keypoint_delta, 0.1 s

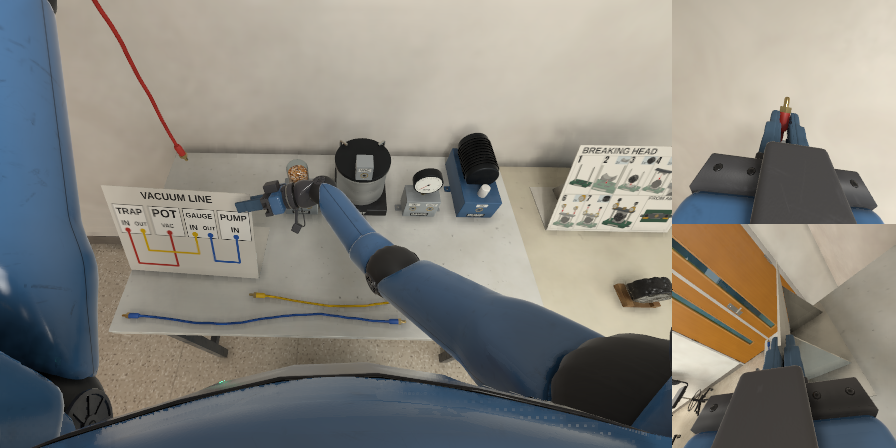R -250 680 460, -97 22 -6, 6 50 86, 7. L -343 -239 512, -23 -14 96, 97 0 23, 14. Base. Camera 897, 0 86 51, 100 0 0

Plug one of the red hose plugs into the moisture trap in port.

R499500500500504506499497493 L501499500486501497513501503 B500500500
